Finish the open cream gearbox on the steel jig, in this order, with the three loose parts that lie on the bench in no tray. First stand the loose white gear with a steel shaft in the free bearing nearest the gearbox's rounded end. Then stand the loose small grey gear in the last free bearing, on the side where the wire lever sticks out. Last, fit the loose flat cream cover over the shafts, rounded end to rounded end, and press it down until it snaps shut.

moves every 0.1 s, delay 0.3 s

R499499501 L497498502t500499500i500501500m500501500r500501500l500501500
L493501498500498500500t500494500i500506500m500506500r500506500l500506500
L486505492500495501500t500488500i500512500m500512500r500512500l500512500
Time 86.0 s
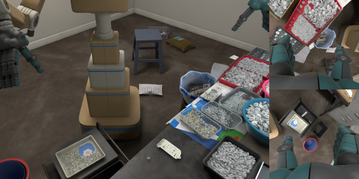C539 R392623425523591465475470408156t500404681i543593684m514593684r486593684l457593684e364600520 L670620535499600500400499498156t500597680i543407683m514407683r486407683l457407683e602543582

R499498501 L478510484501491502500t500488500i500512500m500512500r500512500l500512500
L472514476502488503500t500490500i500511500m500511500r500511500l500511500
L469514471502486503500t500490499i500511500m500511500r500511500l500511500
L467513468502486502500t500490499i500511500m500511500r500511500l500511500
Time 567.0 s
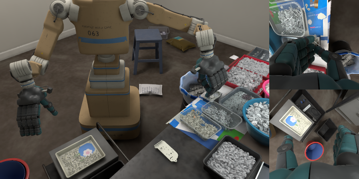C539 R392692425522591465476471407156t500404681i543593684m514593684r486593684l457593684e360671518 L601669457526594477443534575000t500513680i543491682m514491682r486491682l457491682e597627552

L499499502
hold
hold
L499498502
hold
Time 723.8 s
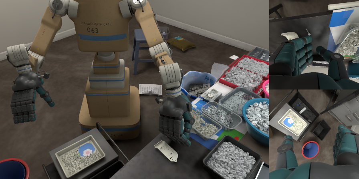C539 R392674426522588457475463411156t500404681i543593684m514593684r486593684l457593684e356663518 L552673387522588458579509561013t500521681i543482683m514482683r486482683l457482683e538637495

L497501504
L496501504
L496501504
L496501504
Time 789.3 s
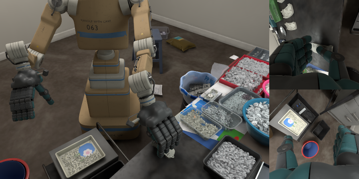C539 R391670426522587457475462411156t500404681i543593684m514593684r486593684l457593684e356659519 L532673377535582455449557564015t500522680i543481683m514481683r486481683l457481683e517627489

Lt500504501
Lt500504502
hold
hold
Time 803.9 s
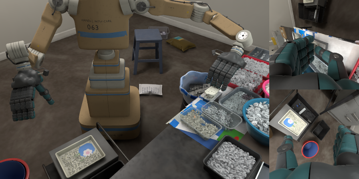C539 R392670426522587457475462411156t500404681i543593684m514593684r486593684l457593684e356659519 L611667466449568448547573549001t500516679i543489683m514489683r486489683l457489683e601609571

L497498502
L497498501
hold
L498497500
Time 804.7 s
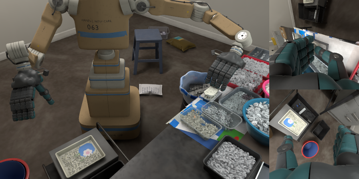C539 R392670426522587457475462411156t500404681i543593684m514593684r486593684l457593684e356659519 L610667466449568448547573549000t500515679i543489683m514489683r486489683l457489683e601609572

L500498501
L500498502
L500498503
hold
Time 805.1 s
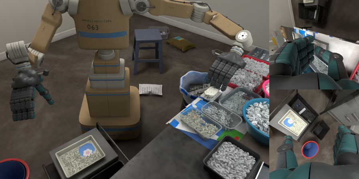C539 R392670426522587457475462411156t500404681i543593684m514593684r486593684l457593684e356659519 L611667466449568448547573549000t500515679i543489683m514489683r486489683l457489683e601610571

L499497504
hold
L498498503
L497498501
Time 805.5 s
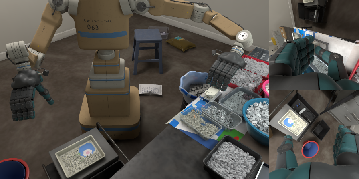C539 R392670426522587457475462411156t500404681i543593684m514593684r486593684l457593684e356659519 L611667466449568448547573549000t500515679i543489683m514489683r486489683l457489683e601610571

L497497501
hold
hold
hold
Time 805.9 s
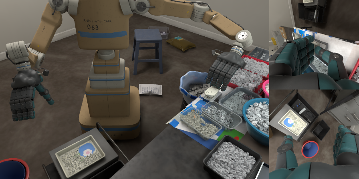C539 R392670426522587457475462411156t500404681i543593684m514593684r486593684l457593684e356659519 L611667466449568448547573549000t500515679i543489683m514489683r486489683l457489683e601609571

hold
hold
L497497502
hold
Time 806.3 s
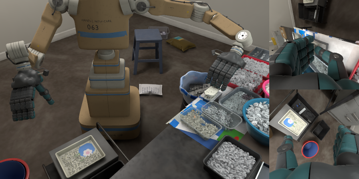C539 R392670426522587457475462411156t500404681i543593684m514593684r486593684l457593684e356659519 L611667466449568448547573549000t500515679i543489683m514489683r486489683l457489683e601609571

hold
L498497502
hold
hold
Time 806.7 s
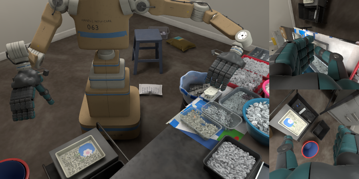C539 R392670426522587457475462411156t500404681i543593684m514593684r486593684l457593684e356659519 L610667466449568448547573549000t500515679i543489683m514489683r486489683l457489683e601609572

hold
hold
hold
hold
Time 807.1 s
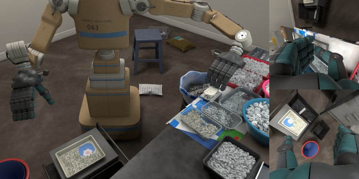C539 R392670426522587457475462411156t500404681i543593684m514593684r486593684l457593684e356659519 L610667466449568448547573549000t500515679i543489683m514489683r486489683l457489683e601609572

hold
hold
hold
hold
hold
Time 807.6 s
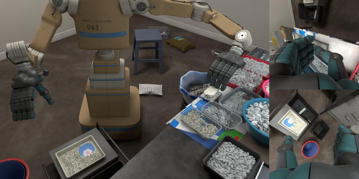C539 R392670426522587457475462411156t500404681i543593684m514593684r486593684l457593684e356659519 L610667466449568448547573549000t500515679i543489683m514489683r486489683l457489683e601609572

hold
hold
hold
hold
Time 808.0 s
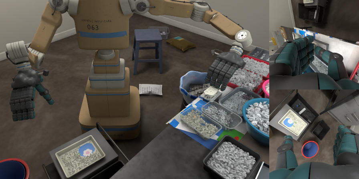C539 R392670426522587457475462411156t500404681i543593684m514593684r486593684l457593684e356659519 L610667466449568448547573549000t500515679i543489683m514489683r486489683l457489683e601609572

hold
hold
hold
hold
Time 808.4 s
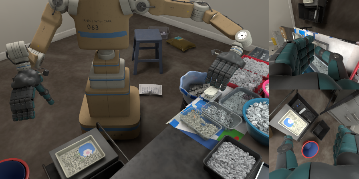C539 R392670426522587457475462411156t500404681i543593684m514593684r486593684l457593684e356659519 L610667466449568448547573549000t500515679i543489683m514489683r486489683l457489683e601609572

hold
hold
hold
hold
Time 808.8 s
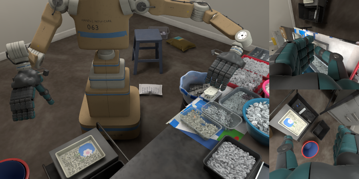C539 R392670426522587457475462411156t500404681i543593684m514593684r486593684l457593684e356659519 L610667466449568448547573549000t500515679i543489683m514489683r486489683l457489683e601609572

hold
hold
hold
hold
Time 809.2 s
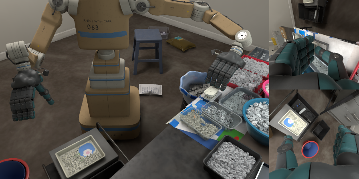C539 R392670426522587457475462411156t500404681i543593684m514593684r486593684l457593684e356659519 L610667466449568448547573549000t500515679i543489683m514489683r486489683l457489683e601609572

hold
hold
hold
hold
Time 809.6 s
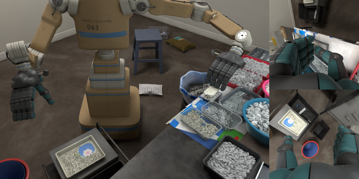C539 R392670426522587457475462411156t500404681i543593684m514593684r486593684l457593684e356659519 L610667466449568448547573549000t500515679i543489683m514489683r486489683l457489683e601609572

hold
hold
Lt500495499
hold
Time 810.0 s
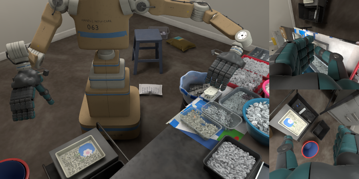C539 R392670426522587457475462411156t500404681i543593684m514593684r486593684l457593684e356659519 L610667466449568448547573549000t500515679i543489683m514489683r486489683l457489683e601609572

hold
hold
hold
hold
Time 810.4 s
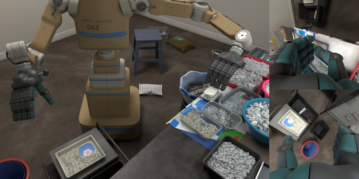C539 R392670426522587457475462411156t500404681i543593684m514593684r486593684l457593684e356659519 L610667466449568448547573549001t500516679i543489683m514489683r486489683l457489683e601609572

hold
hold
hold
hold
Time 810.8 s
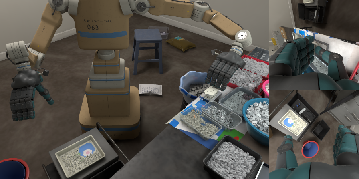C539 R392670426522587457475462411156t500404681i543593684m514593684r486593684l457593684e356659519 L610667466449568448547573549001t500516679i543489683m514489683r486489683l457489683e601609572

hold
hold
Lt500494498i500504499l500504499
hold
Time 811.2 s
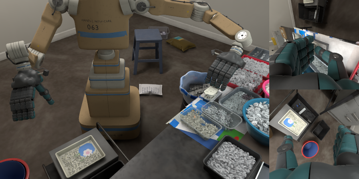C539 R392670426522587457475462411156t500404681i543593684m514593684r486593684l457593684e356659519 L610667466449568448547573549001t500516679i543489683m514489683r486489683l457489683e601609572

hold
hold
hold
hold
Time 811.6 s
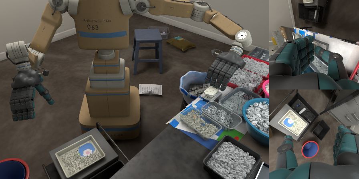C539 R392670426522587457475462411156t500404681i543593684m514593684r486593684l457593684e356659519 L610667466449568448547573549001t500515679i543489683m514489683r486489683l457489683e601609572

hold
hold
hold
hold
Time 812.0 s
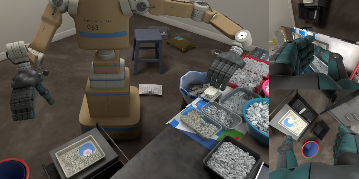C539 R392670426522587457475462411156t500404681i543593684m514593684r486593684l457593684e356659519 L610667466449568448547573549000t500515679i543489683m514489683r486489683l457489683e601609572

hold
hold
hold
hold
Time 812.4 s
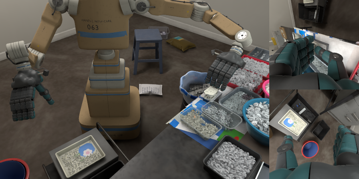C539 R392670426522587457475462411156t500404681i543593684m514593684r486593684l457593684e356659519 L610667466449568448547573549000t500515679i543489683m514489683r486489683l457489683e601609572

hold
hold
hold
hold
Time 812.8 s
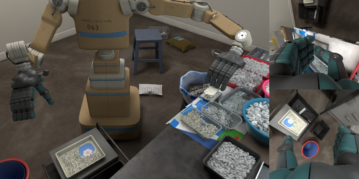C539 R392670426522587457475462411156t500404681i543593684m514593684r486593684l457593684e356659519 L610667466449568448547573549000t500515679i543489683m514489683r486489683l457489683e601609572

hold
hold
hold
hold
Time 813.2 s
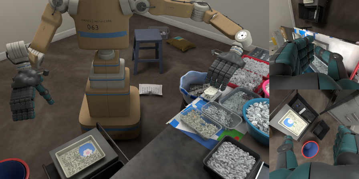C539 R392670426522587457475462411156t500404681i543593684m514593684r486593684l457593684e356659519 L610667466449568448547573549000t500515679i543489683m514489683r486489683l457489683e601609572

hold
hold
hold
hold
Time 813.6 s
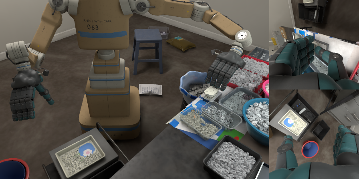C539 R392670426522587457475462411156t500404681i543593684m514593684r486593684l457593684e356659519 L610667466449568448547573549000t500515679i543489683m514489683r486489683l457489683e601609572

hold
hold
hold
hold
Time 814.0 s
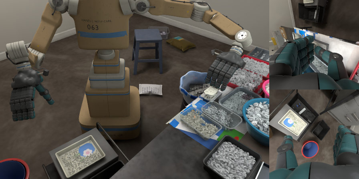C539 R392670426522587457475462411156t500404681i543593684m514593684r486593684l457593684e356659519 L610667466449568448547573549000t500515679i543489683m514489683r486489683l457489683e601609572

hold
hold
hold
hold
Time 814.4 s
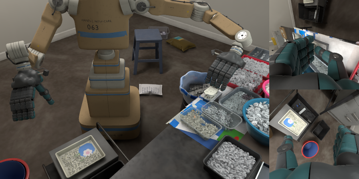C539 R392670426522587457475462411156t500404681i543593684m514593684r486593684l457593684e356659519 L610667466449568448547573549000t500515679i543489683m514489683r486489683l457489683e601609572

hold
hold
hold
hold
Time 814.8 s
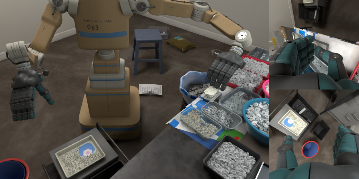C539 R392670426522587457475462411156t500404681i543593684m514593684r486593684l457593684e356659519 L610667466449568448547573549000t500515679i543489683m514489683r486489683l457489683e601609572

hold
hold
hold
hold
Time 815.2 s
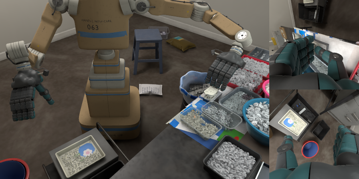C539 R392670426522587457475462411156t500404681i543593684m514593684r486593684l457593684e356659519 L610667466449568448547573549000t500515679i543489683m514489683r486489683l457489683e601609572

hold
hold
hold
hold
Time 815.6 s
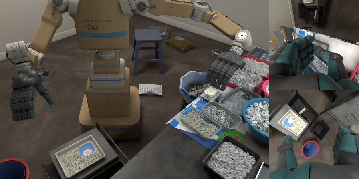C539 R392670426522587457475462411156t500404681i543593684m514593684r486593684l457593684e356659519 L610667466449568448547573549000t500515679i543489683m514489683r486489683l457489683e601609572

L500497502
hold
L500498503
hold
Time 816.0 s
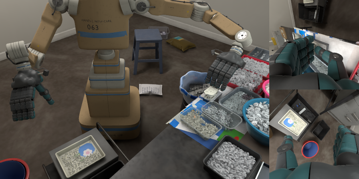C539 R392670426522587457475462411156t500404681i543593684m514593684r486593684l457593684e356659519 L610667466449568448547573549000t500515679i543489683m514489683r486489683l457489683e601609572

L500498502
L500497502
hold
L499497502
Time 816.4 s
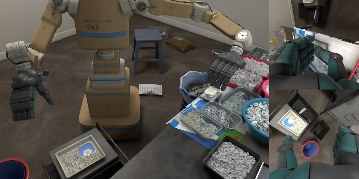C539 R392670426522587457475462411156t500404681i543593684m514593684r486593684l457593684e356659519 L611667466449568448547573549000t500515679i543489683m514489683r486489683l457489683e601609572

L500498502
hold
hold
hold
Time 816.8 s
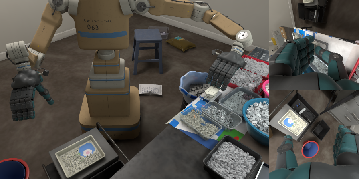C539 R392670426522587457475462411156t500404681i543593684m514593684r486593684l457593684e356659519 L611666466449568448547573549000t500515679i543489683m514489683r486489683l457489683e601609571

L498497502
Lt500493497
L499497502
hold
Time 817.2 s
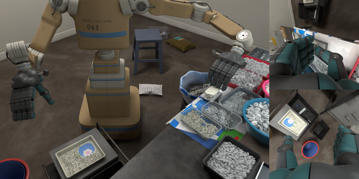C539 R392670426522587457475462411156t500404681i543593684m514593684r486593684l457593684e356659519 L611667467449568448547573549000t500515679i543489683m514489683r486489683l457489683e601609571

L499497502
L499497502
hold
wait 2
L500498502
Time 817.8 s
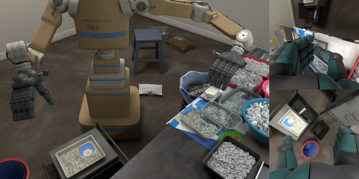C539 R392670426522587457475462411156t500404681i543593684m514593684r486593684l457593684e356659519 L612666467449568448547573549000t500515679i543489684m514489684r486489684l457489684e601609571

hold
hold
L499498502
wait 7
L498498502
hold
hold
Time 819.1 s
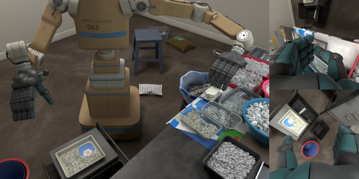C539 R392670426522587457475462411156t500404681i543593684m514593684r486593684l457593684e356659519 L612667467449568448547573549000t500515679i543489684m514489684r486489684l457489684e601609571

L498498502
L497498502
hold
hold
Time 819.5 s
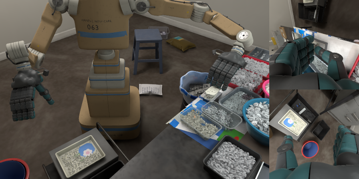C539 R392670426522587457475462411156t500404681i543593684m514593684r486593684l457593684e356659519 L612667467449568448547573549000t500515679i543489684m514489684r486489684l457489684e601609571

L498497502
hold
L498498502
L498498502
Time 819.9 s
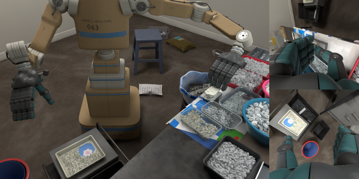C539 R392670426522587457475462411156t500404681i543593684m514593684r486593684l457593684e356659519 L611667467449568448547573549000t500515679i543489684m514489684r486489684l457489684e601609571

hold
hold
hold
L498497502500500499500
